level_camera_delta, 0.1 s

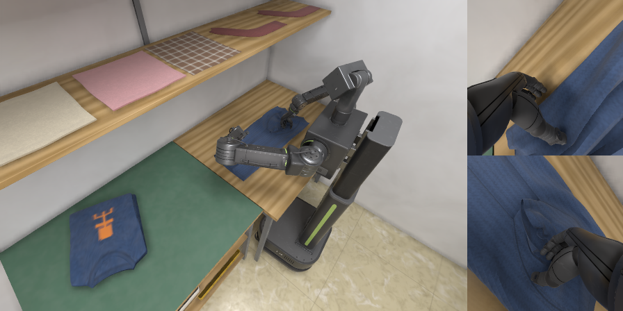R 371 959 1090, 31 93 -21, -77 37 52, 32, tips 13 17 105, 18 62 105, 3 61 105, -11 62 102, -23 64 92. L -12 971 905, 5 100 -5, 72 -7 -69, 74, tips 13 7 104, 18 -80 105, 3 -80 105, -11 -80 102, -23 -78 91. Base. Camera 1766, 2 75 66, 100 -2 0

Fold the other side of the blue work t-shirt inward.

R500500500500500500499t500500500i500500500m500500500r500499500l501500499 L503501497501500501504t499502500i500496500m500496500r500496500l500494497 B500500500
